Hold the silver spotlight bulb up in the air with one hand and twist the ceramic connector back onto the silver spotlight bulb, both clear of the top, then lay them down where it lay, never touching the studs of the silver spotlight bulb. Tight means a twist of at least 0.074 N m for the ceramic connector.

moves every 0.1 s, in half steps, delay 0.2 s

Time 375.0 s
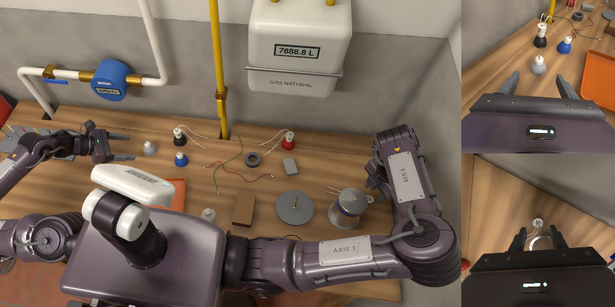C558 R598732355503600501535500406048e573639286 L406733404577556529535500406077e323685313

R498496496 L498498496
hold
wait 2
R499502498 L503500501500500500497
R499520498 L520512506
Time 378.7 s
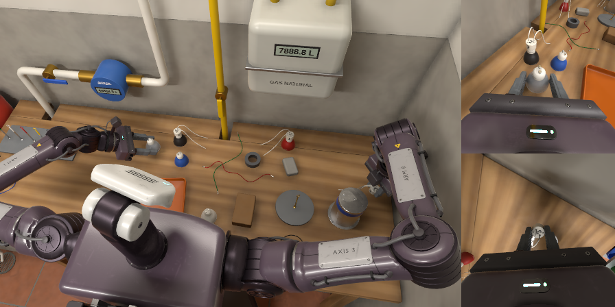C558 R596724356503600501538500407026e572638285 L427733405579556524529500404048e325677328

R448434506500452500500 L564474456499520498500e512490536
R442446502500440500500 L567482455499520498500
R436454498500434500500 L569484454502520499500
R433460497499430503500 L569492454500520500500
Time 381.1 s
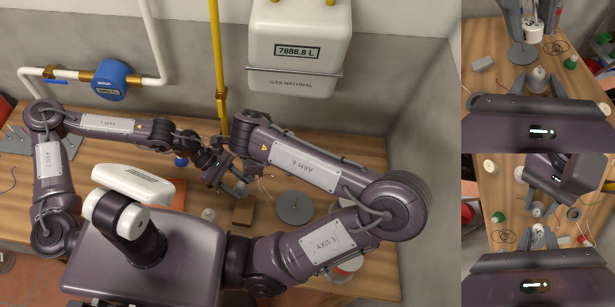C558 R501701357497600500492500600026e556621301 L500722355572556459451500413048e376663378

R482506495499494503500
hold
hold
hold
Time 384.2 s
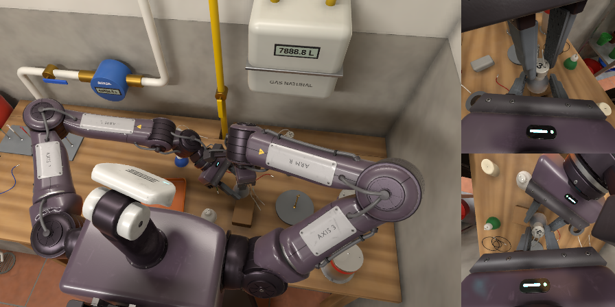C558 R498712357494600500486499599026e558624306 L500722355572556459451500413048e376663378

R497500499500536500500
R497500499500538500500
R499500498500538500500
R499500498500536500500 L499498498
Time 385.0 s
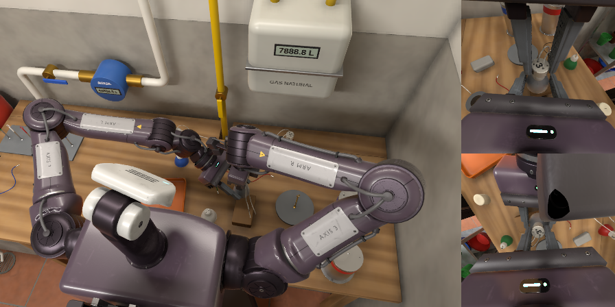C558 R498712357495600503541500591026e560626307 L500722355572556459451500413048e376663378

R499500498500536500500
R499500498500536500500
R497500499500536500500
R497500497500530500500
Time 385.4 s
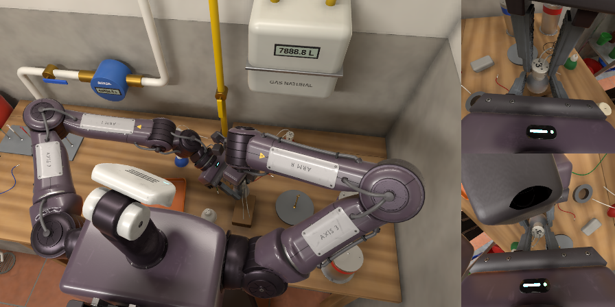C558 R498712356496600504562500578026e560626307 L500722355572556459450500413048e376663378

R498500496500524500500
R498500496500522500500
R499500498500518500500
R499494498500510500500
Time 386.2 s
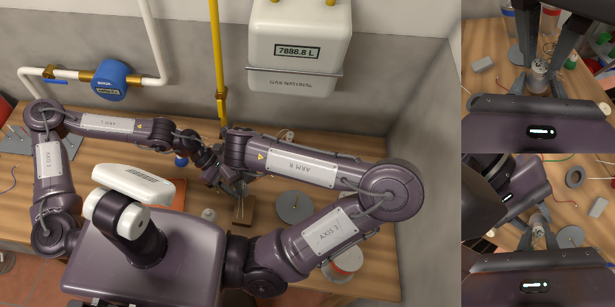C558 R498711356497600505583499556026e560625307 L500722355572556459450501413048e376663378

hold
R499498498500500500500
hold
hold
hold
R498498496500500500520
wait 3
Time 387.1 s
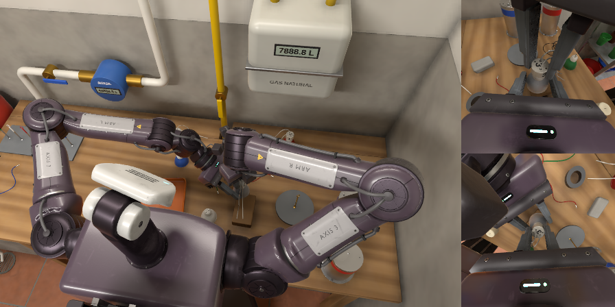C558 R498712356497600505583499556026e560625307 L500722355572556459450501413048e375663378

hold
hold
R499492498500502500500
R499480498
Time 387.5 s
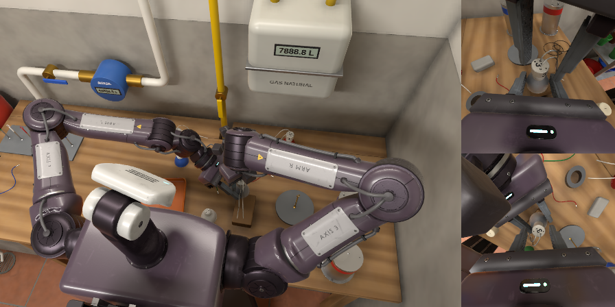C558 R498711356497600505583499556046e560625307 L500722356572556459451500413048e376663378

R500466496500500500507
R501456493500500500500
R506450484500500500511 L492498501500498500500
R513450475 L475500513500492500500
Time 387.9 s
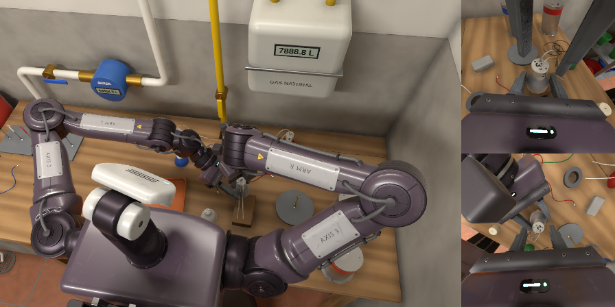C558 R498706356497600505583500555046e559625305 L500722355572556459451500413048e376663378

R521454462500500500513 L453502527500484500500
R528460450 L429502542500476500500
R531466447e516510432 L413504552500472500500e410506450
R527474453e505504432 L411504555500472500500e413504442
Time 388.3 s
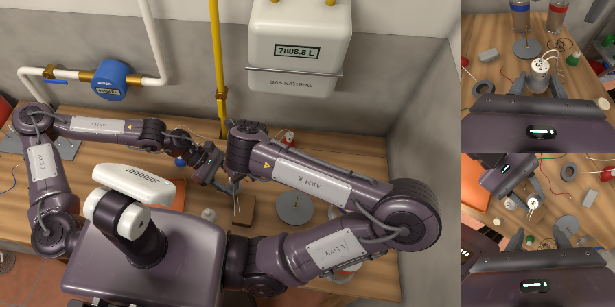C558 R503695348497600505584500555059e563626293 L491723362576556468461500408048e364664373

R518484466e499502452 L412504554501472502500
R508494483 L411504557499472503500
R503498497 L411506557498472501500
L411506555500470500500
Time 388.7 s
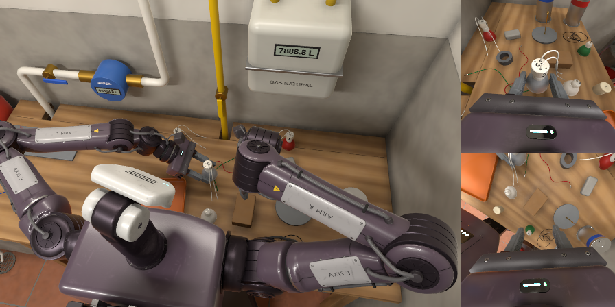C558 R507691341497600505584500555059e564627282 L471724375581557485482500402048e345666360

L411504555501470502500
L410504553501472502500
L412504552501472502500
L414506553501472502500
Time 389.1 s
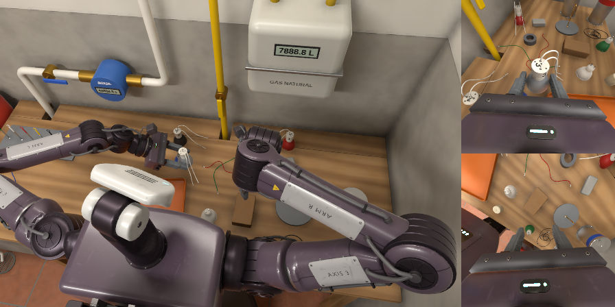C558 R507691341497600505584500555059e564627282 L454725386582557502502500400048e334670347

L420512551501474502500
L429524542498480501500
L439534536498484501500
R501500497 L447540532501486502500
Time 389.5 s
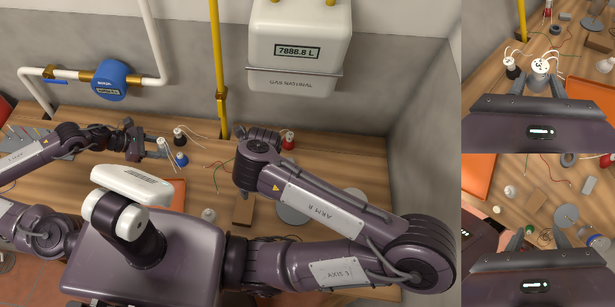C558 R507691341497600505584500555059e563627282 L434729399579558519523499403048e326676331

L449540529503488501500
L454538525500490500500
L465534520500490500500
L479528512
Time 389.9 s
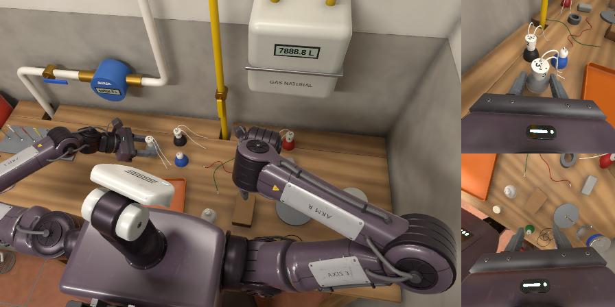C558 R507691341497600505584500555059e564627282 L424736406577558526531500405048e325678328

L491518504
L499512498
L502506499
hold
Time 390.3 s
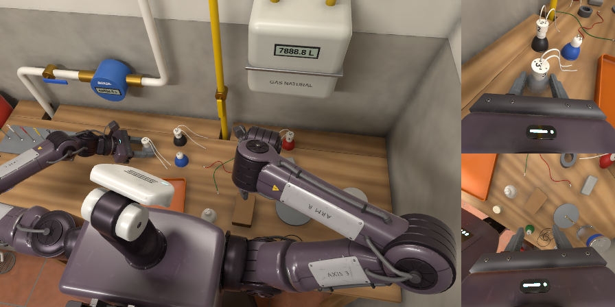C558 R507691341497600505584500555059e564627282 L419743408576558528535500406048e325679328

hold
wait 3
R504500498
hold
hold
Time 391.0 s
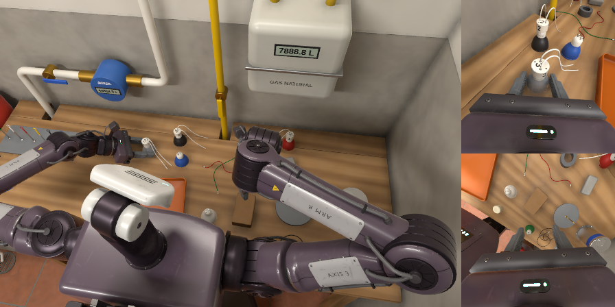C558 R507691341497600505584500555059e564627282 L420743409577558528535500406048e325679328

hold
L499502498501498502520
hold
L501502497498500501500
hold
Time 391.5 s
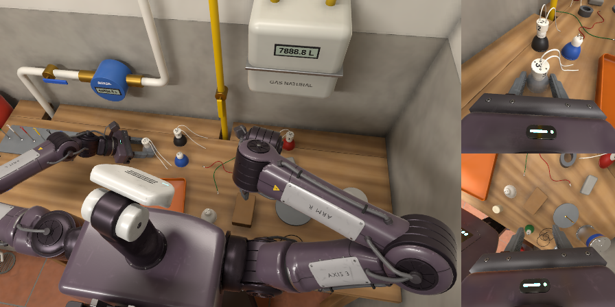C558 R508691341497600505584500555059e564627282 L420743409576558529535500406048e325679328

hold
hold
L497494497
L486486493
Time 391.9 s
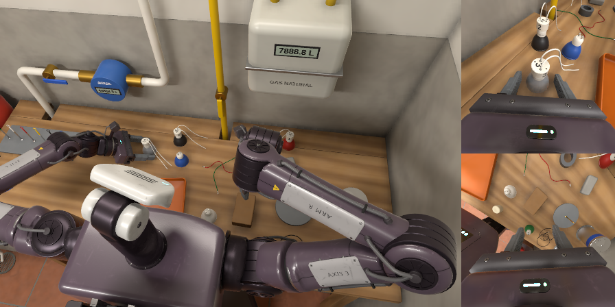C558 R508691341497600505584500555059e564627282 L420743409576558528535500406068e325679328

L475478487500500500505
L461468482
L454458479500500500509
L453452477e497520449
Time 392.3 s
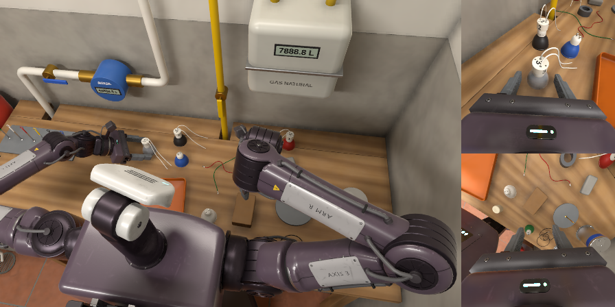C558 R508691341497600505584500555059e564627282 L416741407576558528535500406068e324679325

L456444480
L461434482
L467434484
L475442487
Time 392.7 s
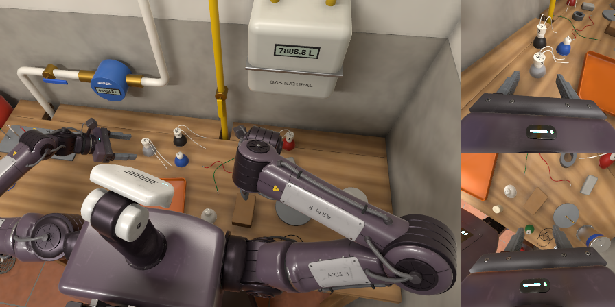C558 R507691341497600505584500555059e564627282 L405729403576558529536500407077e323684311

L485458491
L494478496
hold
hold
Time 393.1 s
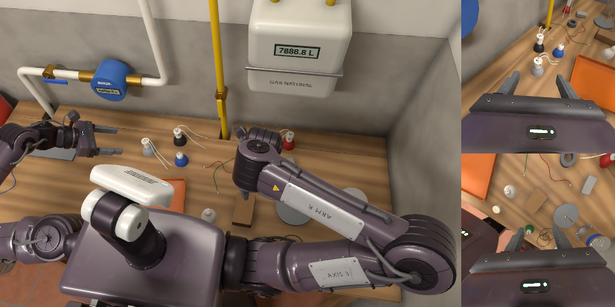C558 R508691341497600505584500555059e564627282 L400718401576558529535500406077e323684308

hold
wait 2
L503498497
hold
hold
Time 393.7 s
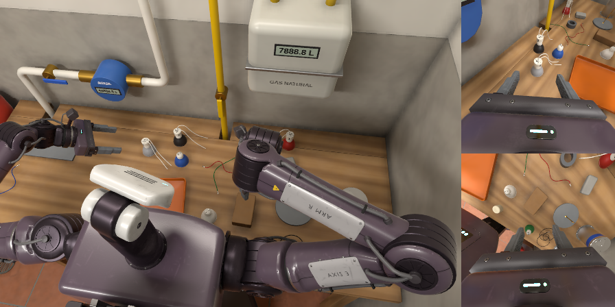C558 R508691341497600505584500555059e564627282 L400718401576558528535500406077e323684308

L502498499
hold
hold
hold
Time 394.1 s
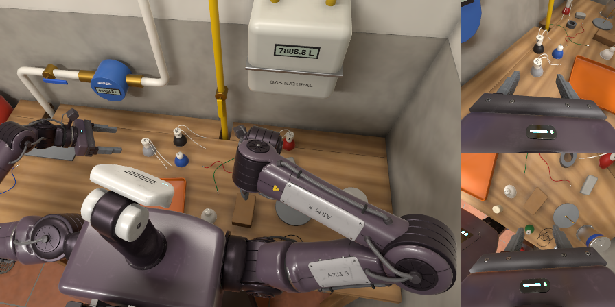C558 R508691341497600505584500555059e564627282 L400718401576558528535500406077e323684309

hold
hold
hold
hold
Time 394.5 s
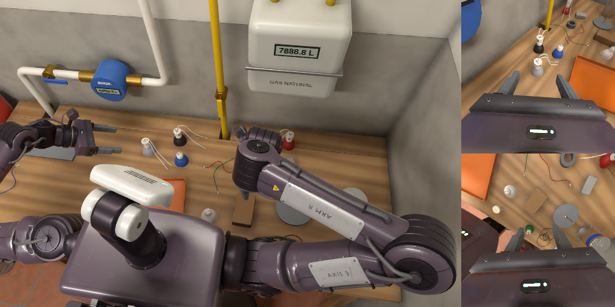C558 R508691341497600505584500555059e564627282 L400718401576558528535500406077e323684309

done
